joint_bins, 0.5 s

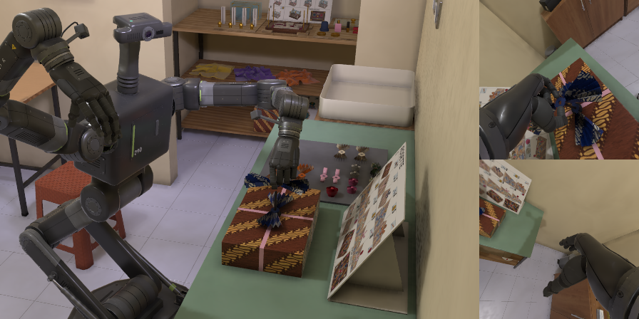R joints 19 125 28 73 120 -96 1, 353 -485 482, 0 0 -100, 100 0 0, 96, tips 15 -12 123, 21 106 124, 4 106 125, -13 107 122, -28 104 102. L joints 101 24 -78 81 103 -69 -20, 547 -1 166, 0 0 -100, -24 97 0, 11, tips 17 -28 106, 18 -63 108, 7 -44 67, -10 -41 60, -22 -41 55. Torso joints 197. Base. Camera 1149 -1321 977, -43 78 -45, 87 49 1

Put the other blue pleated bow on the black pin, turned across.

128 128 128 127 128 128 128 255 128 128 128 128 128 128 128 128 128 128 128 128 128 128 128 118 130 119 133 123 142 125 23 128 128 128 128 128 128 128 129 129 128 128 128 129 129 128 127 128 128 128
